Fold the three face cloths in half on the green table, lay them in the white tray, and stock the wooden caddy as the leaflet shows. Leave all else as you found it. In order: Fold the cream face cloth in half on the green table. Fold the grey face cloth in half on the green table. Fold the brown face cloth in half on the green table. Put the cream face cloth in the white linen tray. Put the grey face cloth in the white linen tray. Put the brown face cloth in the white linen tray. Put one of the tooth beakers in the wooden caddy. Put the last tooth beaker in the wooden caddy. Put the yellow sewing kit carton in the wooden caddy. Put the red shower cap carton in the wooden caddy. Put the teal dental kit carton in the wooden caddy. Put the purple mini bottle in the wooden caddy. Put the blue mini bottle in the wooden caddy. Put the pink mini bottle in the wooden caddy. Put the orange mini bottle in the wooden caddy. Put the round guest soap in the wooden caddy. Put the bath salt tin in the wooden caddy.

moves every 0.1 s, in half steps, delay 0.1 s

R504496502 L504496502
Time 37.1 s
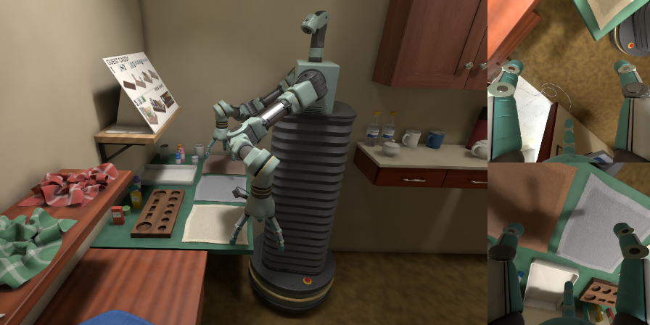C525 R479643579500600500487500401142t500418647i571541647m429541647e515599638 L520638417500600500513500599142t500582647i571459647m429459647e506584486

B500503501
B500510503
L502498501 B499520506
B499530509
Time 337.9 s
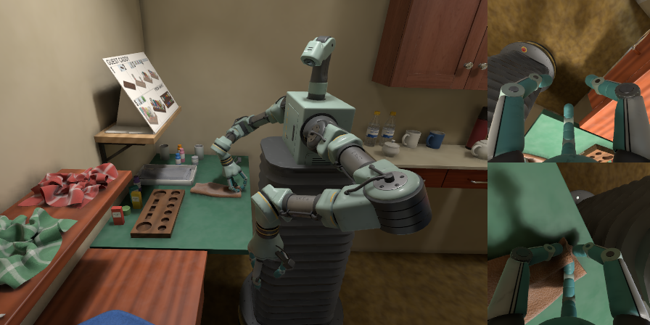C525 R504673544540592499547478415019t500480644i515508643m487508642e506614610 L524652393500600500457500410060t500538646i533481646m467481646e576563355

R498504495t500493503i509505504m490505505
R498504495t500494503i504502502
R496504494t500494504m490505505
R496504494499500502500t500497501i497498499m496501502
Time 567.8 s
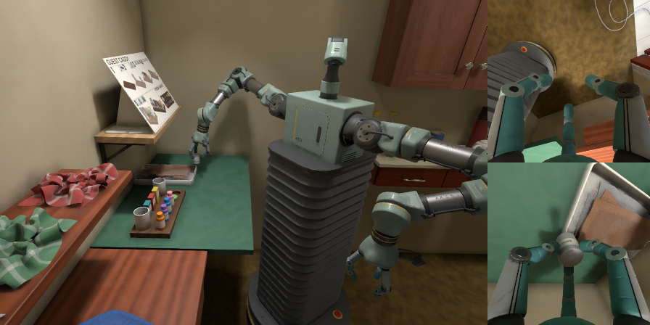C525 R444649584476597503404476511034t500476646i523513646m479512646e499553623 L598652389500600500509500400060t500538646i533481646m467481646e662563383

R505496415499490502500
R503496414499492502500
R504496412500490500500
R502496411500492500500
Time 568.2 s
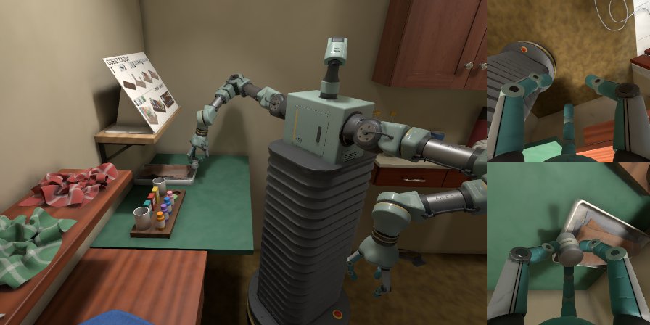C525 R444649569475597502403475506034t500476646i523513646m479512646e494564621 L598652389500600500509500400060t500538646i533481646m467481646e662563383

R498496414500492500500
R493500416500492500500
R482502419500492500500
R473506419500494500500e456592440
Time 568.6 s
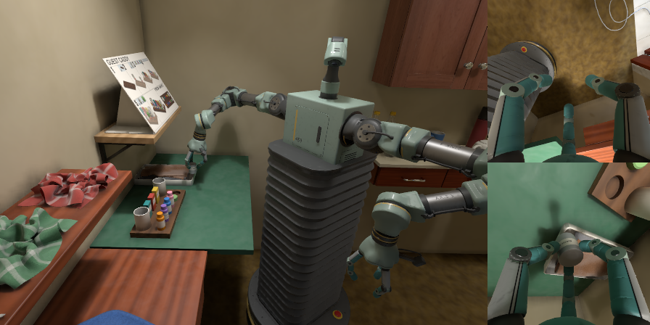C525 R444649556476597501403476502034t500476646i523513646m479512646e489576617 L598652389500600500509500400060t500538646i533481646m467481646e662563383

R466506420500494500500
R465506422
R465506422499494502500
R467508423
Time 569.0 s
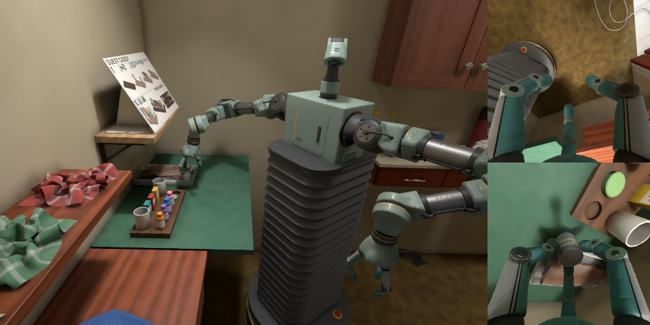C525 R438651541476597500403476498034t500476646i523513646m479512646e480593603 L598652389500600500509500400060t500538646i533481646m467481646e662563383

R466518429499496502500
R467530441
R471536456500498500500
R479534471t500507497i488495495
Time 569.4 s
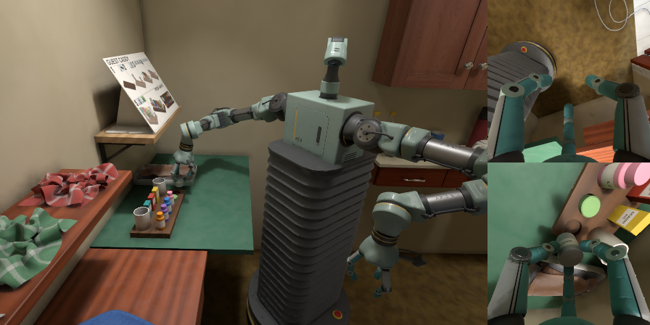C525 R433654530476597499403476497034t500476646i523513646m479512646e476600594 L598652389500600500509500400060t500538646i533481646m467481646e662563383

R488520485
hold
R500500500
hold
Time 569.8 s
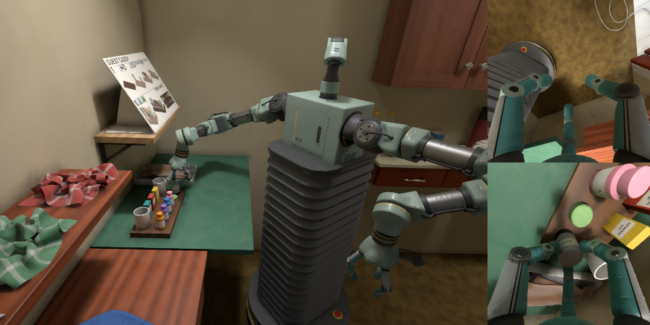C525 R429659526476597499403476496034t500475646i523513646m478512646e475604589 L598652389500600500509500400060t500538646i533481646m467481646e662563383

hold
hold
Rt500507498i490494496m512495495
hold
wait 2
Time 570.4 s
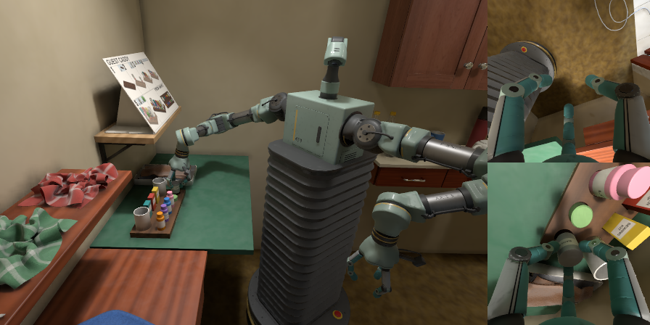C525 R429659526476597499403476496034t500475646i523513646m479512646e475604589 L598652389500600500509500400060t500538646i533481646m467481646e662563383

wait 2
R501500503
R501502503501500498500
R501504503
R501506503
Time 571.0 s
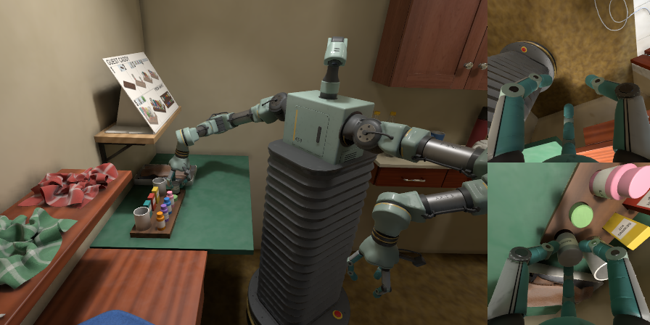C525 R429659526476597499403476496034t500475647i523513646m479512646e475604589 L598652389500600500509500400060t500538646i533481646m467481646e662563383

R501506503499500497500
R501506503
R502502501499500497500
hold
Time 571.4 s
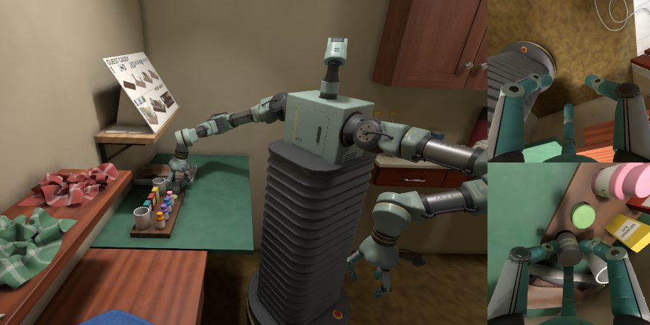C525 R429660526477597499403477496034t500475647i523513646m479512646e475605589 L598652389500600500509500400060t500538646i533481646m467481646e662563383

hold
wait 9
R502500501
hold
R504502502
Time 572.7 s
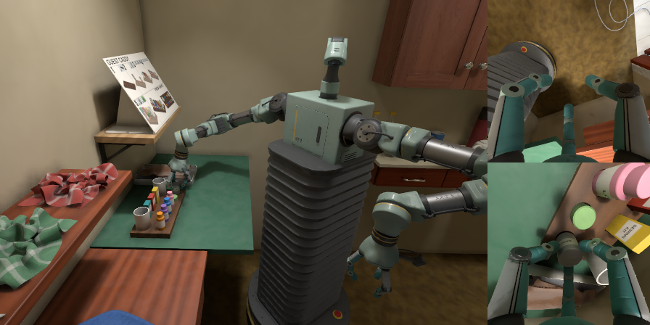C525 R429661526478598499403478496034t500475647i523513646m479512646e475605589 L598652389500600500509500400060t500538646i533481646m467481646e662563383

R503502504
R501504503
R501504503
R502504501
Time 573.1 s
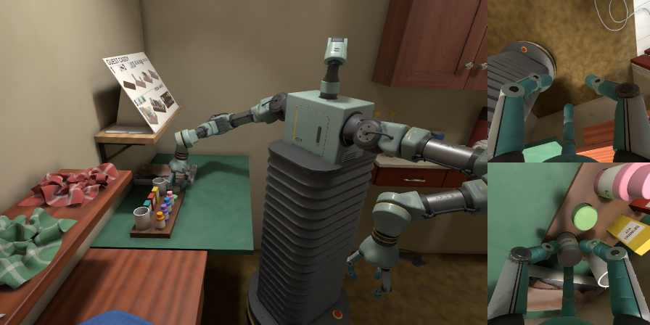C525 R429662526478598499403478496034t500475647i523513646m479512646e476605589 L598652389500600500509500400060t500538646i533481646m467481646e662563383

R502504501
R502504501
R502506501
R502506501
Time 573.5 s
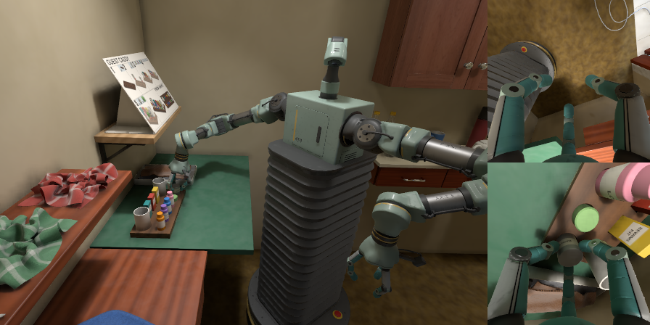C525 R430663526478598499403478496034t500475647i523513646m479512646e476606589 L598652389500600500509500400060t500538646i533481646m467481646e662563383

R501506503
R501504503
R501504503
hold
